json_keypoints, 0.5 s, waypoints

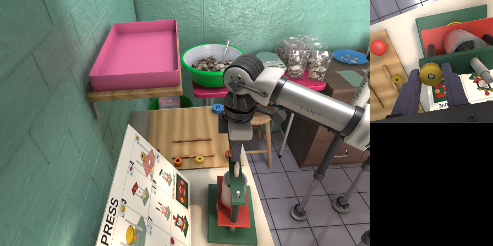R 717 49 202, -1 0 -100, 27 96 0, 29. Base. Camera 919 444 678, -14 -74 -65, -97 23 -5
{"arm": {"points": [717.4, 49.2, 322.5, 710.1, 25.9, 202.5, 723.5, 72.8, 202.5]}, "base": [0.0, 0.0, 0.000]}

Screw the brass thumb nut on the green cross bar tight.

{"arm": {"points": [716.6, 49.5, 323.0, 704.4, 19.0, 203.2, 727.9, 78.3, 202.7]}, "base": [0.2, 0.5, -0.001]}
